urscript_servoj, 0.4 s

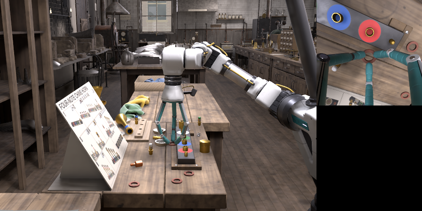R joints 144 30 -100 108 121 -89 -2, 594 -51 78, 1 1 -100, 22 98 1, 20, tips 0 -16 198, 14 9 198, -14 8 198. Torso joints 127. Base. Camera 728 1133 471, -7 -97 -22, -100 7 -1
servoj([2.5187, 0.5307, -1.7387, 1.8865, 2.1109, -1.5527, -0.0434])
rq_move(226)
set_thumb([0.000, -0.016, 0.198])
set_index([0.014, 0.009, 0.198])
set_middle([-0.014, 0.008, 0.198])
set_torso([0.127])
set_base([0.000, 0.000, 0.0000])

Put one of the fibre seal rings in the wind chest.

servoj([2.6397, 0.7795, -1.8040, 2.0314, 2.1541, -1.6201, 0.1643])
rq_move(248)
set_thumb([0.000, -0.008, 0.196])
set_index([0.003, 0.002, 0.194])
set_middle([-0.004, 0.002, 0.195])
set_base([0.000, 0.000, -0.0002])
